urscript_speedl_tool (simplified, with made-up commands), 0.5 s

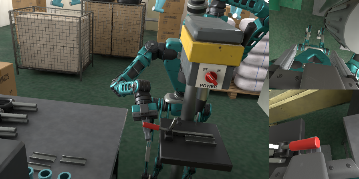R 88 521 736, 14 62 -77, -98 20 -2, 0. L 370 230 1100, 0 100 0, -100 0 9, 94. Camera 525, 3 41 91, 100 -8 0

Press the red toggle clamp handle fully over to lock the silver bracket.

right: speedl(in_tool([0.091, -0.064, -0.067, 0.00, 0.00, 0.00]), a=5)
right: rq_move(254)
left: speedl(in_tool([0.000, 0.000, 0.000, 0.00, 0.00, 0.00]), a=5)
left: rq_move(0)
